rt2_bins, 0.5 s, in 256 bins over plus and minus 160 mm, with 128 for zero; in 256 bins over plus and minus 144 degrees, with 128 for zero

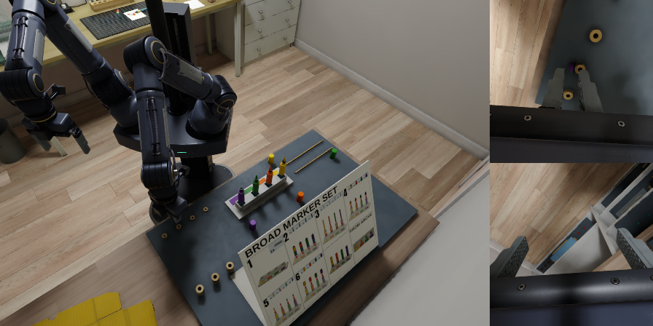R 390 -201 1077, 0 0 -100, 0 100 0, 110. L 496 119 908, 0 1 -100, 51 86 1, 17. Base. Camera 905 366 1726, -62 -4 -78, -9 100 2

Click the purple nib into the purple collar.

0 128 128 128 128 128 128 0 128 128 106 128 128 128 216 128 128 128
